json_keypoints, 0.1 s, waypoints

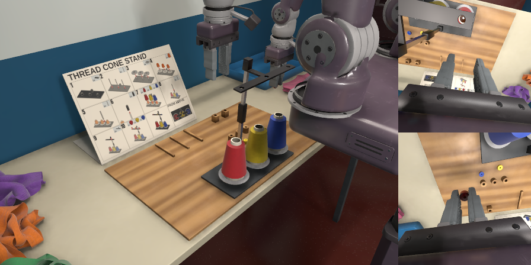R 385 -163 205, 1 0 -100, -1 100 0, 17. L 349 165 343, -1 -2 -100, -1 100 -2, 36. Base. Camera -178 746 656, 61 -59 -53, -70 -71 0
{"right": {"points": [384.6, -163.1, 325.0, 385.6, -181.8, 205.0, 385.1, -144.9, 204.9]}, "left": {"points": [350.6, 167.0, 462.8, 349.2, 193.4, 342.4, 349.5, 137.0, 343.2]}, "base": [0.0, 0.0, 0.000]}

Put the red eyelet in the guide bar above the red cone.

{"right": {"points": [378.5, -129.0, 395.0, 378.1, -143.7, 274.8, 377.7, -112.5, 275.1]}, "left": {"points": [342.6, 227.9, 422.8, 341.6, 257.0, 303.0, 341.7, 200.6, 302.6]}, "base": [0.5, 0.4, -0.001]}
